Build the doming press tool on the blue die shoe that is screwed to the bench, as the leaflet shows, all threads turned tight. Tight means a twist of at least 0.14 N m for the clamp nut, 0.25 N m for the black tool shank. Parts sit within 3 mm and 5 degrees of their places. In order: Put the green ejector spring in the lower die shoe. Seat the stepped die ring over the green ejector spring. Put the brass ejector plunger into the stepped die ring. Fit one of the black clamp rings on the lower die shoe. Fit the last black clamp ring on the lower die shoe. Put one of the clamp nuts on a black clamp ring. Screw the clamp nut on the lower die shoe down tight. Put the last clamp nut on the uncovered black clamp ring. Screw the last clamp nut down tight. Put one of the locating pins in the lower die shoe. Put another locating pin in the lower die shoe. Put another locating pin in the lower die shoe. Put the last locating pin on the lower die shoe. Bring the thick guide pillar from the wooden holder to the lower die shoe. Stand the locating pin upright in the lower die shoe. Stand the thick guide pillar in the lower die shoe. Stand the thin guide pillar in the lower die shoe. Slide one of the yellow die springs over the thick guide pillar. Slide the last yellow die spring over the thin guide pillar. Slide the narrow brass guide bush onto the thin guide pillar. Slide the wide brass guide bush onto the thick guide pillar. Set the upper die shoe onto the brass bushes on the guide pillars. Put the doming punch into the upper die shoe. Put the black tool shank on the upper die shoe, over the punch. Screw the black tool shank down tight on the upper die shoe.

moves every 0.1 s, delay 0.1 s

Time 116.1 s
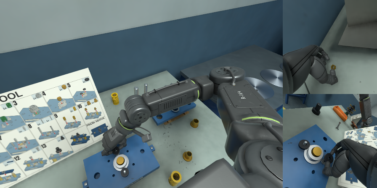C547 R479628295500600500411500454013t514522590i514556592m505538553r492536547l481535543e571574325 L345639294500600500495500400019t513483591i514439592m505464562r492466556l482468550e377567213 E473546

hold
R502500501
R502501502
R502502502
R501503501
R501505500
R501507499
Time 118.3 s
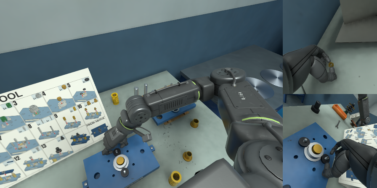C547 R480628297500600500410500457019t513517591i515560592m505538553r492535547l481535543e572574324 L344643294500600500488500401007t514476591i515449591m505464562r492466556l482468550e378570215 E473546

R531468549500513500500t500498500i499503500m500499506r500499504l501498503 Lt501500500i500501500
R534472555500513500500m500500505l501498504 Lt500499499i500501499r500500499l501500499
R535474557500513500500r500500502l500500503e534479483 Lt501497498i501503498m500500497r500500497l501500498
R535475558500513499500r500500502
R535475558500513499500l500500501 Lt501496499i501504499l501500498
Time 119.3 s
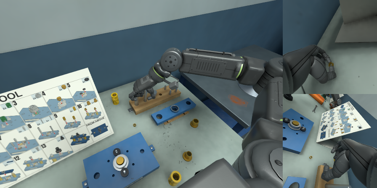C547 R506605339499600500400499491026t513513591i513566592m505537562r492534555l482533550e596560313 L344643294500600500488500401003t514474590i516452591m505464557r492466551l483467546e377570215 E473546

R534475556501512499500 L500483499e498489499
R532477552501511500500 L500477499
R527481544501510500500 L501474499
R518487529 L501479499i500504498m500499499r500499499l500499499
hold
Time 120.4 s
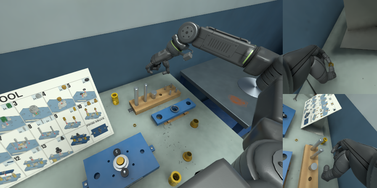C547 R522594365500600500401500510026t513513591i513566592m505537562r492534555l482533550e597558312 L344633294500600500488500401004t514474590i515452591m505463554r492465549l482466544e377565212 E473546

L511475480
L516462470
L520453462
L522448457
L522449458
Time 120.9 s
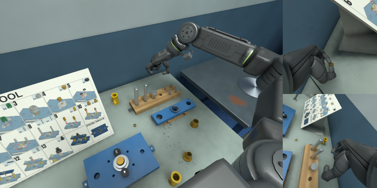C547 R522595365500600500401500510026t513513591i513566592m505537562r492534555l482533550e597558312 L348623286499600500488500401004t514474590i515452591m505463554r492465549l482466544e376560199 E473546

L520453461
L516464470
L510478482
hold
L502496497
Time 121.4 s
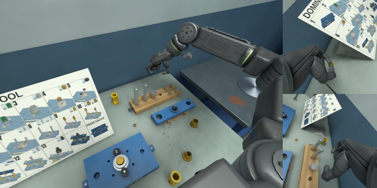C547 R522594365500600500401500510026t513513591i513566592m505537562r492534555l482533550e597558313 L355607272499600500488500401004t514474590i515452591m505463554r492465549l482466544e380557182 E473546

hold
hold
B500499500
B496493500
B489482500
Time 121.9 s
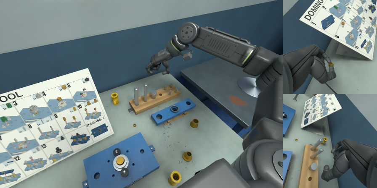C547 R522594365500600500401500510026t513513591i513566592m505537562r492534555l482533550e597558313 L355606271500600500488500401004t514474590i515452591m505463554r492465549l482466544e380557181 E473546

B481468501
B474457501
B470450501
B469449501
B471451502
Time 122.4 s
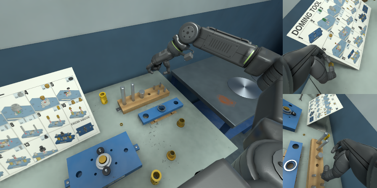C547 R522594365500600500401500510026t513513591i513566592m505537562r492534555l482533550e598558312 L356606271500600500488500401004t514474590i515452591m505463554r492465549l482466544e381557181 E473546

B474457502
B480467501
B488480500
hold
hold
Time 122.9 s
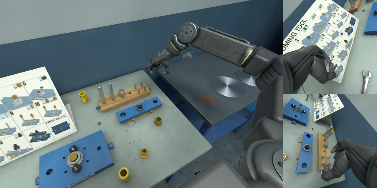C547 R521595365499600500401499510026t513513591i513566592m505537562r492534555l482533550e594558313 L354605272499600500488500401004t514474590i515452591m505463554r492465549l482466544e378557181 E473546

hold
hold
hold
hold
hold
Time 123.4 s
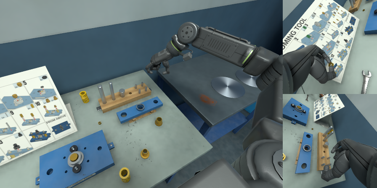C547 R522594365500600500401500510026t513513591i513566592m505537562r492534555l482533550e597558312 L355606271500600500488500401004t514474590i515452591m505463554r492465549l482466544e381557181 E473546

hold
hold
hold
L501499499
hold
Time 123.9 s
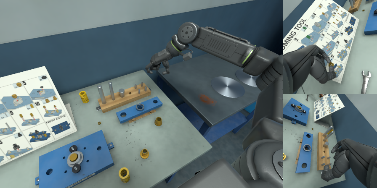C547 R522595365500600500401500510026t513513591i513566592m505537562r492534555l482533550e597558313 L355606271500600500488500401004t514474590i515452591m505463554r492465549l482466544e380557181 E473546

hold
E505501
E526505
E558512
L501499499 E591518
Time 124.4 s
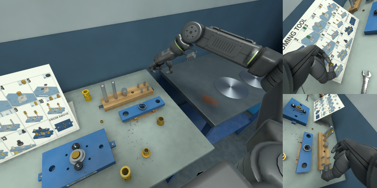C547 R528594364500600500401500515026t513513591i513566592m505537562r492534555l482533550e601558308 L358606279500600500483500401004t514474590i515452591m505463554r492465549l482466544e378557187 E475546

E612523
E613523
E595519
E561512
hold
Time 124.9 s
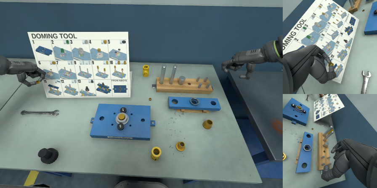C554 R594592333500600500422500563026t513513591i513566592m505537562r492534555l482533550e628555248 L403603345500600500436500423004t514474590i515452591m505463554r492465549l482466544e375554256 E505552

hold
hold
hold
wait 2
R489505501500498500500t500503500i500497500 L512502495500504500500
R477512503500496500500t501505500i501495500 L526505491500508500500
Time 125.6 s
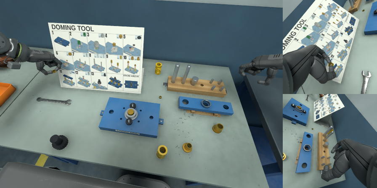C554 R601592327500600500427500568026t513513591i513566592m505537562r492534555l482533550e629555239 L412603352500600500431500428004t514474590i515452591m505463554r492465549l482466544e377554264 E509553

R462520506500493500500i501495500 L543509486500514500500
R452526508500491500500i501496500 L554511482500518500500
R445530510500490500500 L562513479500521500500
R441532510500490500500t500501500 L566513478500522499500
R440532510500489501500t500502500e484512536 L567514477500523499500
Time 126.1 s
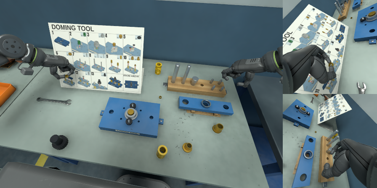C554 R587599330500600500421500561018t514518591i514560592m505537562r492534555l482533550e627558246 L427607347499600500419500441004t514474590i515452591m505463554r492465549l482466544e378554267 E509553

R439532510501489501500t500501499i500497499 L567514478500523499500
R440532510501489501500t500501500i500499500 L567514478500523499500t502497499r499499499e515503533
R440532510501489500500t500501499i500498499 L568514478500522499500e519502537
R440532510501489500500t500501500i500501500 L568514477500522500500
R439532510500489500500 L568514477500522500500
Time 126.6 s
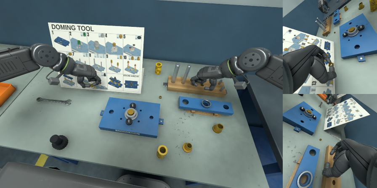C554 R563613335500600500412500548015t514520590i514558591m505537562r492534555l482533550e620563261 L454612338500600500405500470004t515474590i515452591m505463554r491465548l482466544e383555278 E509553

R439533510500490501500 L567514477500522500500
R440532510501490501500 L567514478500522499500
R441532510501490500500e459519534 L566514478500522499500e539508543
R445531509501490500500e458518531 L562514479500521499500e542508540
R458531507501492500500e464518523 L548518483500517499500
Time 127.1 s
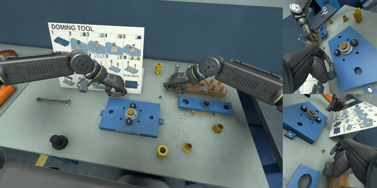C554 R539626339500600499406500535014t514520590i514558591m505537562r492534555l482533550e606571276 L481618329500600500400500500004t516474590i515453591m505463554r491465548l482465544e396558295 E509553

R473528504501494500500e473516515 L531520488500513499500
R487520501 L516516493
Lt499496499i501504497
hold
hold
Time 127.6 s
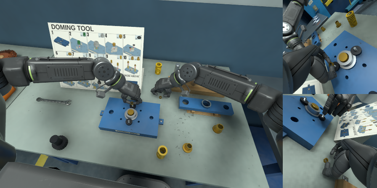C554 R527636342500600500404500527014t514520590i514558591m505537562r492534555l482533550e597577282 L494625324500600500401500517004t515474590i515453591m505463554r491465548l482465544e406562303 E509553

R500500499
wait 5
L500500499
hold
hold
L500500499
L501501500
L501503500
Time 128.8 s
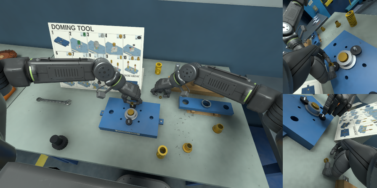C554 R527636342500600500404500527014t514520590i514558591m505537562r492534555l482533550e597577282 L494625324501600500401501517004t515474591i516453591m505463554r491465548l482465544e406562303 E509553

L501504499
L500504499
L500504499
L500504499
L500504499
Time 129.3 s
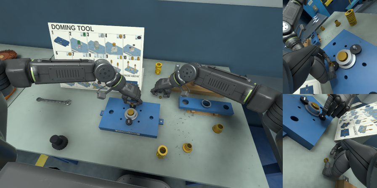C554 R527636342500600500404500527014t514520590i514558591m505537562r492534555l482533550e596577282 L494627324501600500401501517004t515474591i516452591m505463554r491465548l482465544e406563303 E509553

L500503499
hold
hold
L500501499t500497499i500503499
Lt500499500i500501500
L499502499t500501500i500499500
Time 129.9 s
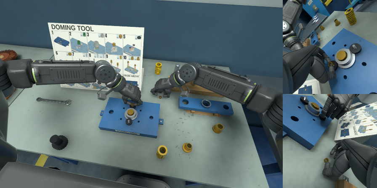C554 R527636342500600500404500527014t514520590i514558591m505537562r492534555l482533550e596577282 L494628324500600500401500517004t515474591i515452591m505463554r491465548l482465544e406563303 E509553

L498502500t500502500
L495501506t500502500i500498500
L492500510t500503500i500498500
L491500499t500502500i500498500
L493500485t500501500i500500499
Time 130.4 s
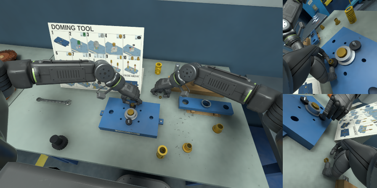C554 R527636342500600500404500527014t514520590i514558591m505537562r492534555l482533550e596577282 L493629326500600500401500517009t514477591i515447592m505463554r491465548l482465544e406564303 E509553

L504500478
L514500482500501501500i501504498
L517499501i501505498e516500512
L513499518t500499500i500499500m500501503r500501502l500501502e518500513
L499499522m500500505r500501504l501502503e507500505
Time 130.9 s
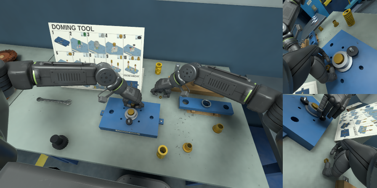C554 R527636342500600500404500527014t514520590i514558591m505537562r492534555l482533550e597577283 L496629323500600500402500518009t515478591i515448590m505463554r491465548l482466544e407564303 E509553

L487499515m500500505r500500503e494499496
L484500496t497498499m500500503r500500502l500500501
L487499480t499499500m500500503r500500502l500500501
L502499476i500499501l500500501
L514500483500500500500r500500502l500500501
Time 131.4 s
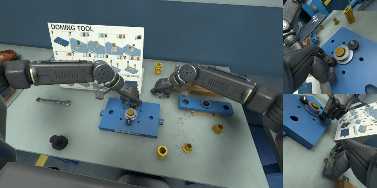C554 R527636342500600500404500527014t514520590i514558591m505537562r492534555l482533550e596577282 L492629324500600500402500518011t514476591i514442592m505463560r491466552l482467547e405563302 E509553

L518500502i500503500l500500501
L513500518i500501500m500500501r500500502l500500501
L499499521l501500501
L487499516l501500501
L484500497l500500501e487497491
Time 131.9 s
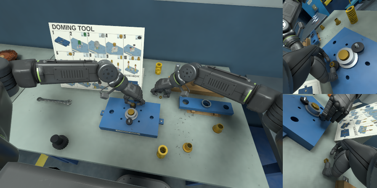C554 R527636342500600500404500527014t514520590i514558591m505537562r492534555l482533550e597577282 L496629327500600500402500517010t515477591i515445592m505463562r491466555l482467549e408564304 E509553

L487500480l500500501e485494490
L501499475e495496497
L513500482r500501500e506499505
L517500502i501506498
L513500519i500502499
